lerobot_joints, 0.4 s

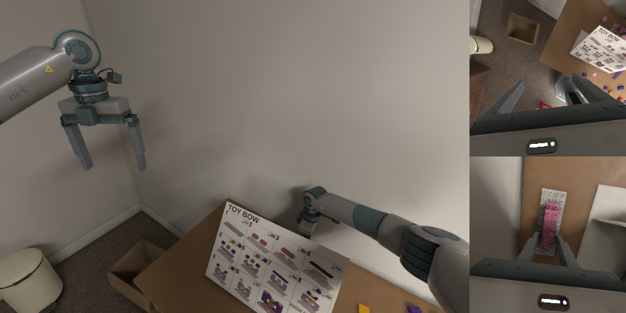R joints 65 27 -83 57 -106 74 -25, 727 -272 806, 0 0 -100, -83 56 0, 45. L joints 98 47 -70 96 -81 115 -128, 598 313 1279, 0 0 -100, 0 -100 0, 128. Torso joints 818. Base. Camera 147 2 1568, 86 1 -50, 2 -100 0
{"right_j1.pos": 65.0, "right_j2.pos": 27.4, "right_j3.pos": -83.1, "right_j4.pos": 56.9, "right_j5.pos": -106.3, "right_j6.pos": 74.0, "right_j7.pos": -25.3, "right_grip.pos": 35, "left_j1.pos": 98.5, "left_j2.pos": 46.7, "left_j3.pos": -69.8, "left_j4.pos": 95.6, "left_j5.pos": -81.0, "left_j6.pos": 115.4, "left_j7.pos": -128.0, "left_grip.pos": 100, "t1.pos": 817.7, "forward.pos": 0.0, "left.pos": 0.0, "turn_left.pos": 0.0}

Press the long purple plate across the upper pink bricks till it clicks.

{"right_j1.pos": 65.7, "right_j2.pos": 28.0, "right_j3.pos": -83.0, "right_j4.pos": 58.4, "right_j5.pos": -106.1, "right_j6.pos": 74.9, "right_j7.pos": -24.5, "right_grip.pos": 38, "left_j1.pos": 98.5, "left_j2.pos": 46.7, "left_j3.pos": -69.8, "left_j4.pos": 95.6, "left_j5.pos": -80.9, "left_j6.pos": 115.4, "left_j7.pos": -128.0, "left_grip.pos": 100, "t1.pos": 817.8, "forward.pos": 0.0, "left.pos": 0.0, "turn_left.pos": 0.0}
